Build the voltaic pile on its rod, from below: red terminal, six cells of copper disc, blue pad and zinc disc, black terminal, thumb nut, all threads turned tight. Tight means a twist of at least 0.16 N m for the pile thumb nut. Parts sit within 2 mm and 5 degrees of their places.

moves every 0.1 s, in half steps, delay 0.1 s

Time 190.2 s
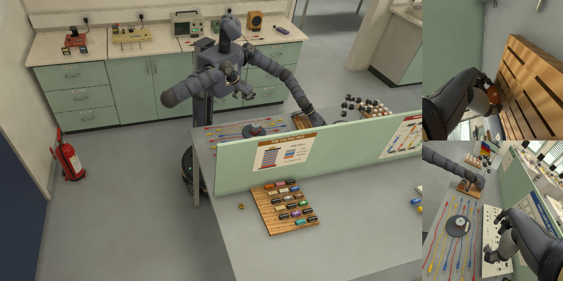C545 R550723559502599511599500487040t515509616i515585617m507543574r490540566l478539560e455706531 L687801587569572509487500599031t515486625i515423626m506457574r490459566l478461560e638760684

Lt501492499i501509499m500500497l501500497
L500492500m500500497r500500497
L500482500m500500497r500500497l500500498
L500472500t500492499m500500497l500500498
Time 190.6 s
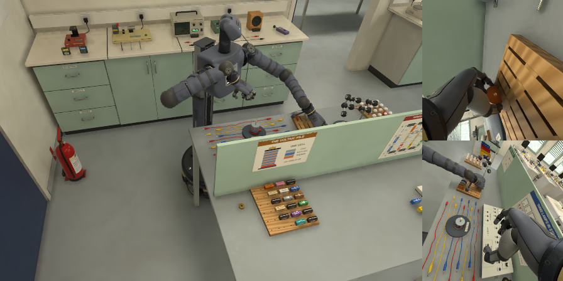C545 R550723559502599511599500487040t515509616i515585617m507543574r490540566l478539560e455706531 L688800586569572509487500599029t515485624i515425625m506457570r490460562l479461557e638760684

L498464501m500500497r500500497l500500498e509480504
L498440501e513470502
L495416498500498504500m500500497r500499498l500499498e515462498
L478408498498492517500e516460488
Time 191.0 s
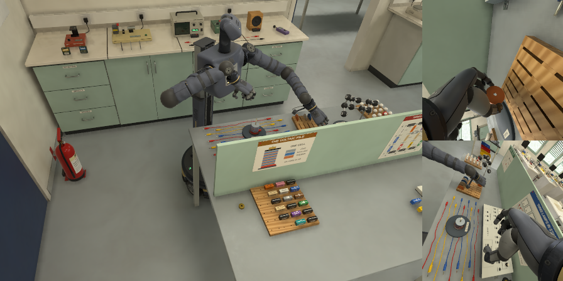C545 R550723559502599511599500487040t515509616i515585617m507543574r490540566l478539560e455706531 L687790587569572509487500599029t516485624i515425625m506457567r491460559l479461554e640756685

L460410497498490529500
L441422497497492536500m500499499r499499499l500499499
L426438498497494539500
L414454498497498540500
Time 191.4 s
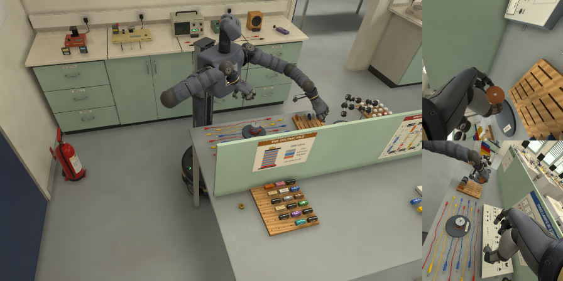C545 R550723559502599511599500487040t515509616i515585617m507543574r490540566l478539560e455706531 L677773586551585511482498598029t515485624i515425625m506456565r490458558l479459553e643748683

L409460498497500540500
L405468498495504540500
L402474498495506540500
L399482500495506540500
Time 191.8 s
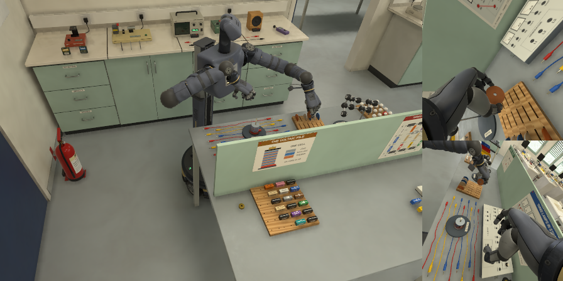C545 R550723559502599511599500487040t515509616i515585617m507543574r490540566l478539560e455706531 L657765586526596507484497599030t515485624i515425625m506456564r490458558l478459552e643747680

L396486499497506540500
L396490499497508540500
L398492498497510539500e493516492
L396498499497510539500
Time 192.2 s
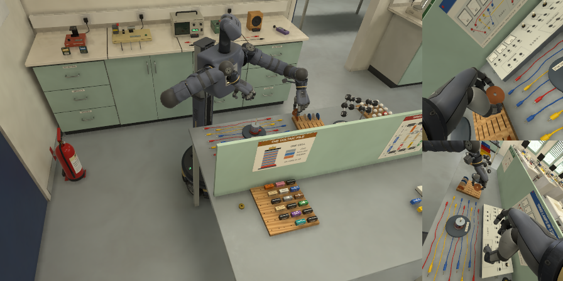C545 R550723559502599511599500487040t515509616i515585617m507543574r490540566l478539560e455706531 L634763585498600504491496599030t515485624i515425625m506456564r490458558l478459552e642749678

L396502499497508540500
L396506499497508540500
L398508498497508540500
L400512497497506540500
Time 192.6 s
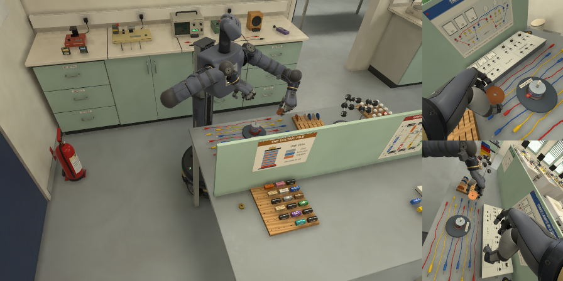C545 R550723559502599511599500487040t515509616i515585617m507543574r490540566l478539560e455706531 L610763585470595503498497600030t515485624i515425625m506456564r490458558l478459552e640755676

L405516498499504539500
L409520498499500539500
L417524499497498539500
L431532500496494537500
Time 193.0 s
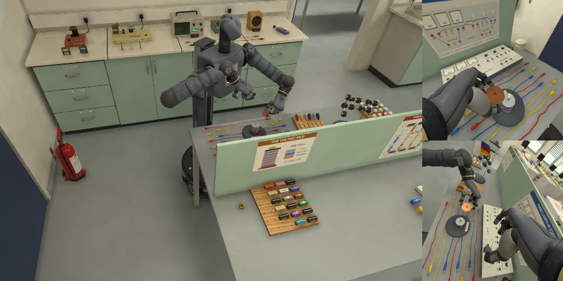C545 R550723559502599511599500487040t515509616i515585617m507543574r490540566l478539560e455706531 L589766584444583502501498600030t515485624i515425625m506456564r490458558l478459552e634766675

L449538503496492534500
L473536506498492522500
L494532506499496510500
L502520503499498503500
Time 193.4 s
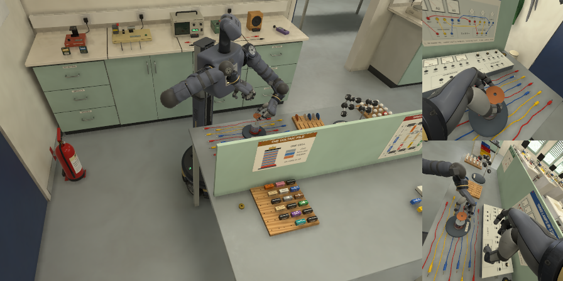C545 R550723559502599511599500487040t515509616i515585617m507543574r490540566l478539560e455706531 L580773585429570498496500600030t515485624i515425625m506456564r490458558l478459552e626777680

hold
hold
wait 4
L499504498
L498508497
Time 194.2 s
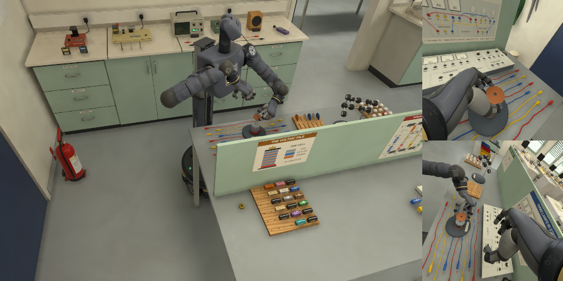C545 R550723559502599511599500487040t515509616i515585617m507543574r490540566l478539560e455706531 L580775585428570497496500600030t515485624i515425625m506456564r490458558l478459552e625778682

L497510495
L497510495
L499508498
L501504502
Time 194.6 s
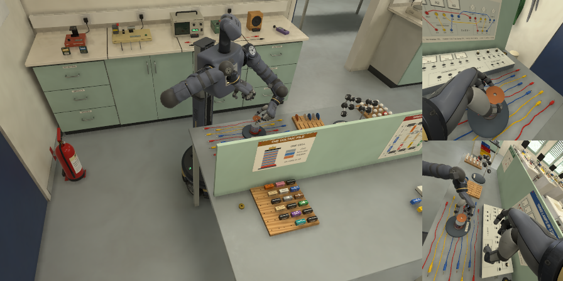C545 R550723559502599511599500487040t515509616i515585617m507543574r490540566l478539560e455706531 L579777584428570497496500600030t515485624i515425625m506456564r490458558l478459552e625779681

L501502502
hold
hold
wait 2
L500508500
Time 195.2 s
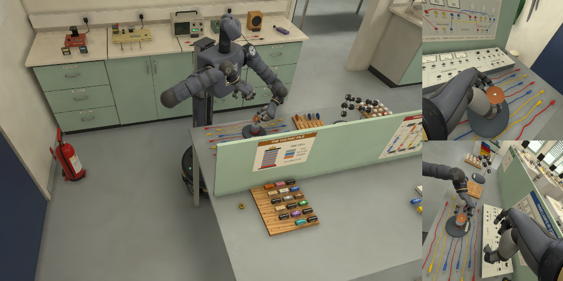C545 R550723559502599511599500487040t515509616i515585617m507543574r490540566l478539560e455706531 L579778584428570497496500600030t515485624i515425625m506456564r490458558l478459552e624779682

L500520500
L500536500
L501544502
L501538502
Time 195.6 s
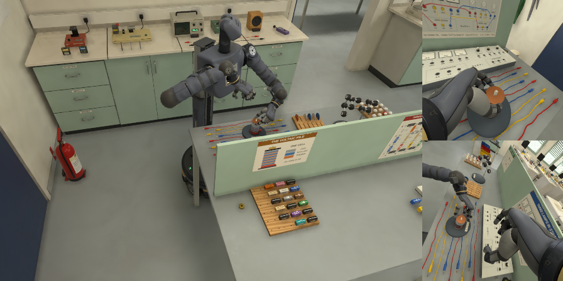C545 R550723559502599511599500487040t515509616i515585617m507543574r490540566l478539560e455706531 L579783584428570497496500600030t515485624i515425625m506456564r490458558l478459552e623781683

L500528500t500494499i501506499
L500514500t500498500i500502500
L500506500t500501500i500499500
L500502500t500502500i500498500
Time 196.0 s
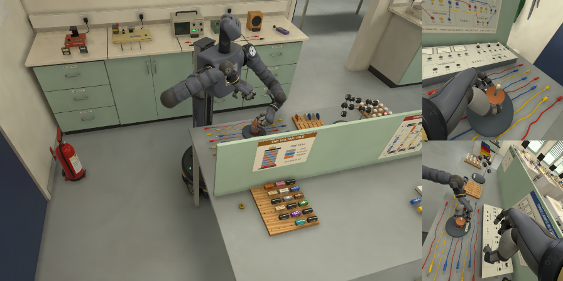C545 R550723559502599511599500487040t515509616i515585617m507543574r490540566l478539560e455706531 L579788584428570497496500600031t515486624i515424626m506456564r490458558l478459552e621783685

Lt500503500i500497500
Lt500504500i500496500
Li500494500m500501504r500500502l500502502
Lm500500506l500501504
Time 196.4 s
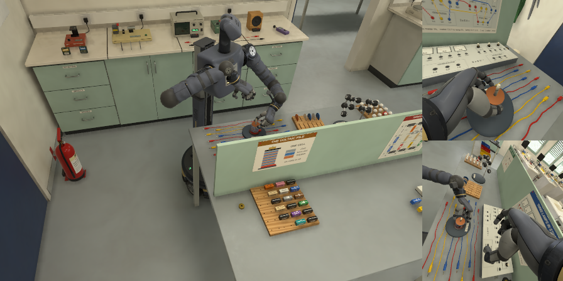C545 R550723559502599511599500487040t515509616i515585617m507543574r490540566l478539560e455706531 L579789584428570497496500600036t515489624i515421626m506456564r490458558l478459553e621783685

L500498500m500501507r500501506
L500484500m500500506l500500503
L500464500r500501504
L501436502t500499500r500501503l500500502
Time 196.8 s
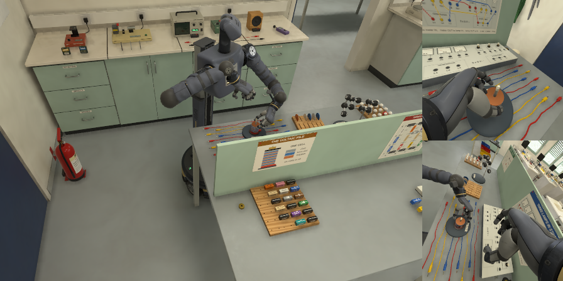C545 R550723559502599511599500487040t515509616i515585617m507543574r490540566l478539560e455706531 L579786584428570497496500600039t515490624i515417626m506457573r490459563l478460557e622782685

L502414503501502497500t500499500m500500501r500500502
L513418507501506486500l501500501
L529434511503510473500r500500501
L549454518505508468500l501501501
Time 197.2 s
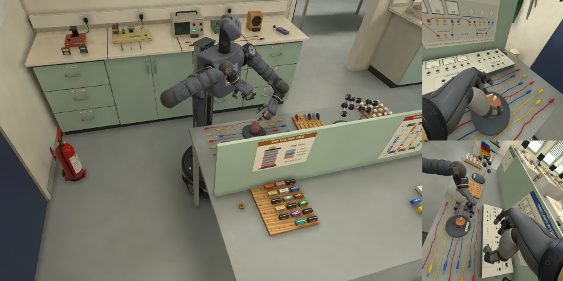C545 R550723559502599511599500487040t515509616i515585617m507543574r490540566l478539560e455706531 L582771585433575499498499600038t515490624i515417625m506457574r490459566l478460558e627776680

L563466526503504464500
L573476532502502462500
L579482534502500462500
L583486534503496464500
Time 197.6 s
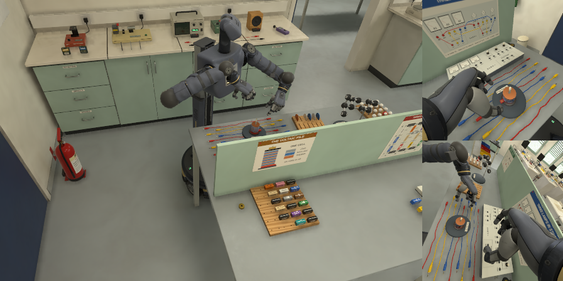C545 R550723559502599511599500487040t515509616i515585617m507543574r490540566l478539560e455706531 L596764591456590503500497600038t515490624i515417625m506457574r490460566l479461559e636764680

L586488534503494464500
L586492534502494462500
L585496537502492462500
L587500536503492464500
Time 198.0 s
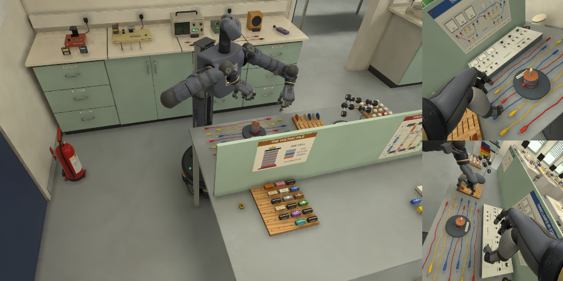C545 R550723559502599511599500487040t515509616i515585617m507543574r490540566l478539560e455706531 L616763598481598502495497600038t515490624i515417625m506457574r490460566l479461559e641756687

L587502536504492463500
L586506534504492463500
L586510534504492463500
L586514534504492463500
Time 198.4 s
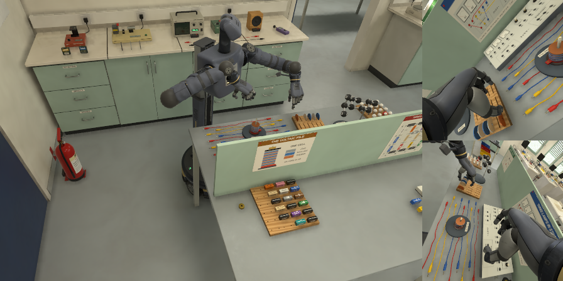C545 R550723559502599511599500487040t515509616i515585617m507543574r490540566l478539560e455706531 L635764606508600505488496599038t515490624i515417625m506457574r490460566l479461559e642750697

L583518534504492463500
L580524533504494463500
L579528531504496463500
L577534530506498462500
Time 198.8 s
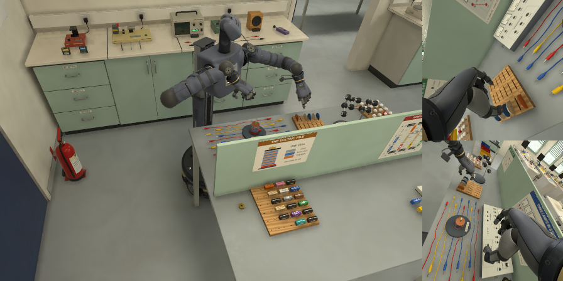C545 R550723559502599511599500487040t515509616i515585617m507543574r490540566l478539560e455706531 L654768614534594509482497598038t515490624i515417625m506457574r490460566l479461559e641748706

L574542530506500462500
L566554527504504463500
L557562523503506464500
L539572517501508469500
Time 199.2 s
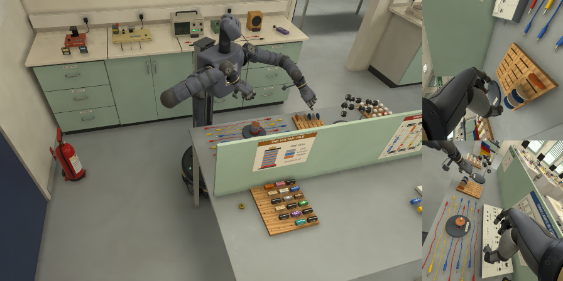C545 R550723559502599511599500487040t515509616i515585617m507543574r490540566l478539560e455706531 L670777620558581512483498598038t515490624i515417625m506457574r490460566l479461559e638750715

L524576510499510478500
L510562506499506487500
L504542503
L499520498
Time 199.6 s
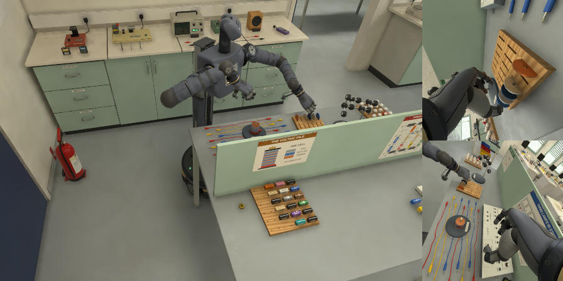C545 R550723560502599511599500487040t515509616i515585617m507543574r490540566l478539560e455706531 L676791622569572509487500599038t515490624i515417625m506457574r490460566l479461559e634754721

hold
hold
L500500500
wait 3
L500508500
L498518501
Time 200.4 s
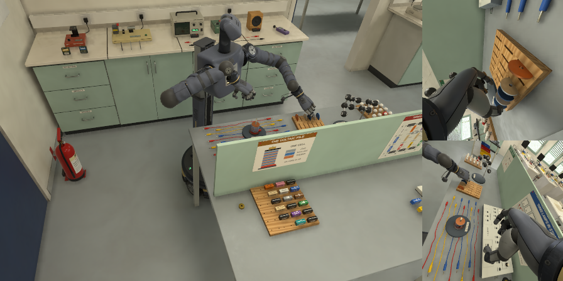C545 R550723559502599511599500487040t515509616i515585617m507543574r490540566l478539560e455706531 L676792621569572509487500599038t515490624i515417625m506457574r490460566l479461559e634755720

L498528501
L500532500
L500530500
L500522500t500496500i500504500
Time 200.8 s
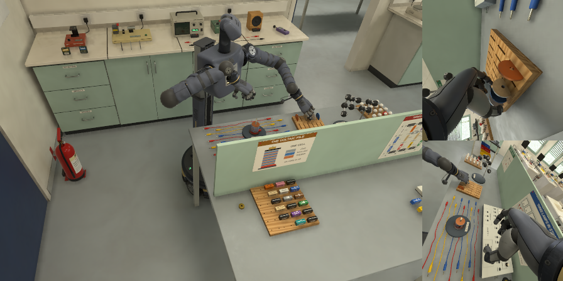C545 R550723559502599511599500487040t515509616i515585617m507543574r490540566l478539560e455706531 L676798621569572509487500599038t515490624i515417625m506457574r490460566l479461559e633757720

L500514500t500495500i500505500
L500508500
Lt500496500i500505500
Lt500496500i500505500
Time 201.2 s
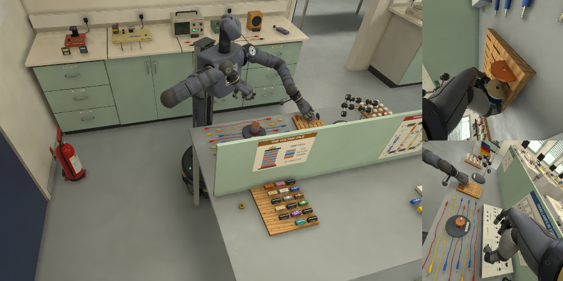C545 R550723559502599511599500487040t515509616i515585617m507543574r490540566l478539560e455706531 L676801621569572509487500599032t515486624i515421626m506457574r490460566l479461559e632759720

Lt500501500i500505500
L500500500t500497500r500500499
Lt501493499i501507499m500500497r500500497l500500498
Li501506499l501500497
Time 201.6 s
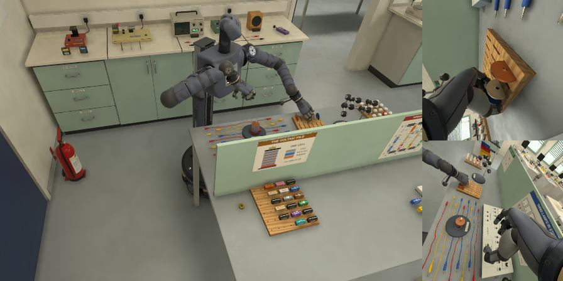C545 R550723559502599511599500487040t515509616i515585617m507543574r490540566l478539560e455706531 L676801621569572509487500599030t515485624i515424626m506457574r490460566l479461559e632759720

Lt501491499i501508499m500500497r500500497
L500492500m500500497r500500497l501499497e505488502
L500482500i500508499m500500497r500500497e506484503
L500472500m500500497r500500497l500500498
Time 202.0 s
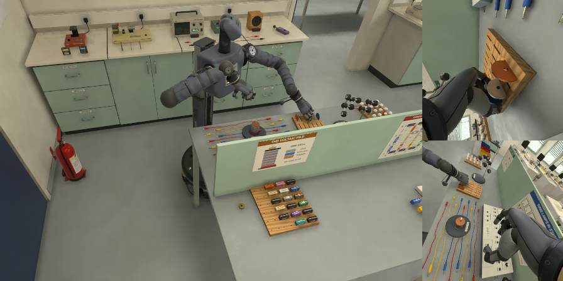C545 R550723559502599511599500487040t515509616i515585617m507543574r490540566l478539560e455706531 L676800621569572509487500599029t515484624i515424626m506457570r490460562l479460556e633758720

L498464501t500492499m500500497r500500497l500500498
L500440500501500502500
L496418497500498504500m500499497r500499498l500499498
L482408492500494516500
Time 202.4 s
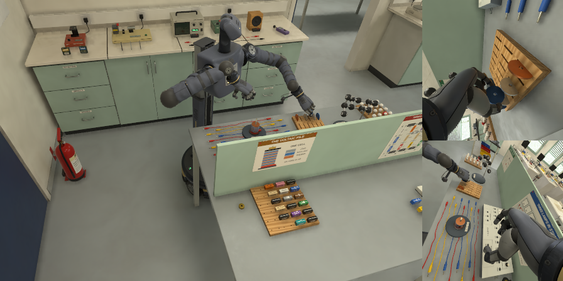C545 R550723560502599511599500487040t515509616i515585617m507543574r490540566l478539560e455706531 L675790621569572509487500599029t515484624i515424625m506457566r490460559l479460553e634754720

L463412487499490531500
L446424478497492536500r500499499l500499500
L434438473497494539500
L426452470497498539500
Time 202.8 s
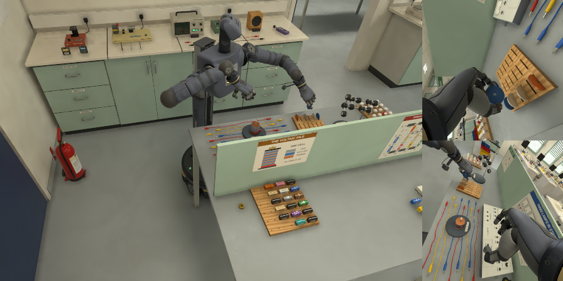C545 R550723559502599511599500487040t515509616i515585617m507543574r490540566l478539560e455706531 L666773618551585511482498598029t515484624i515424625m506456565r490459558l478459552e638749715

L421460469495500540500
L417470466495504540500
L414474466495506540500
L413480464497506539500
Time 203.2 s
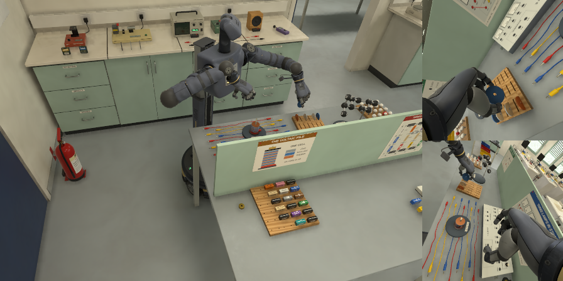C545 R550723560502599511599500487040t515509616i515585617m507543574r490540566l478539560e455706531 L648766611525597508484496599029t515484624i515424625m506456565r490459558l478459552e641749705

L411486465497508539500
L411490465497508539500e502512458
L410492463497508539500
L410496463497508539500
